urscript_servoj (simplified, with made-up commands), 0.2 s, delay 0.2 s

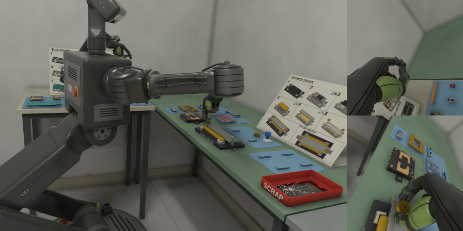R joints 107 51 -109 106 107 -47 -16, 473 -140 53, 1 -2 -100, 44 90 -1, 28, tips 16 24 125, 24 66 126, 6 67 125, -10 40 66, -22 39 60. L joints 1 69 56 134 62 -108 35, 327 468 230, 31 15 -94, -85 -39 -34, 0, tips 33 -78 94, 29 -110 121, 5 -40 64, -10 -37 59, -22 -38 55. Torso joints 233. Base. Camera -331 -1019 403, 55 78 -28, 83 -55 8
right: servoj([1.8663, 0.8972, -1.8957, 1.8494, 1.8734, -0.8145, -0.2792])
right: rq_move(182)
right: set_thumb([0.016, 0.024, 0.125])
right: set_index([0.024, 0.066, 0.126])
right: set_middle([0.006, 0.067, 0.125])
right: set_ring([-0.010, 0.040, 0.066])
right: set_little([-0.022, 0.039, 0.060])
left: servoj([0.0224, 1.2067, 0.9835, 2.3438, 1.0857, -1.8902, 0.6191])
left: rq_move(255)
left: set_thumb([0.033, -0.078, 0.094])
left: set_index([0.029, -0.110, 0.121])
left: set_middle([0.005, -0.040, 0.064])
left: set_ring([-0.010, -0.037, 0.059])
left: set_little([-0.022, -0.038, 0.055])
set_torso([0.233])
set_base([0.000, 0.000, 0.0000])

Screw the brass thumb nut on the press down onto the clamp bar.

right: servoj([1.6651, 0.8554, -1.6467, 1.6840, 2.0456, -1.0597, -0.7550])
right: rq_move(240)
right: set_thumb([0.018, 0.048, 0.117])
right: set_index([0.022, 0.055, 0.122])
right: set_middle([0.006, 0.057, 0.121])
right: set_ring([-0.010, 0.040, 0.063])
right: set_little([-0.021, 0.039, 0.058])
left: servoj([0.0210, 1.2034, 0.9833, 2.3452, 1.0829, -1.8897, 0.6174])
left: set_thumb([0.033, -0.078, 0.095])
left: set_ring([-0.010, -0.037, 0.058])
set_torso([0.234])
set_base([0.000, 0.000, 0.0001])
